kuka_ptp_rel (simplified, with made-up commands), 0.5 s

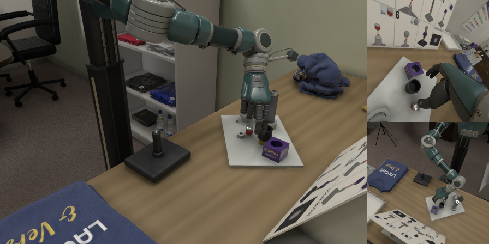R joints 78 13 -102 74 -129 93 -55, 611 -39 87, -1 0 -100, 54 -84 -1, 68, tips 15 5 125, 24 88 125, 6 88 125, -10 40 66, -21 39 60. Torso joints 757. Camera 884 -742 519, -53 68 -51, 80 60 -1

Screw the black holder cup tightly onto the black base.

PTP_REL {A1 2.03, A2 4.56, A3 -3.30, A4 7.19, A5 -4.66, A6 -11.17, A7 -12.53}
GRIP(68.5)
